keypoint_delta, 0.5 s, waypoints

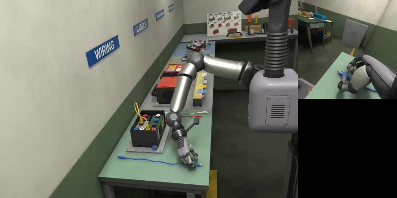R 112 660 815, 51 85 -16, -30 0 -95, 14, tips 14 21 90, 14 58 92, 5 37 62, -8 34 55. Base. Camera 1523, -5 40 91, 99 12 0

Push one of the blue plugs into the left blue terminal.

R500509501498500495501500504t500500500i500501500m500500500r500500500 B500500500
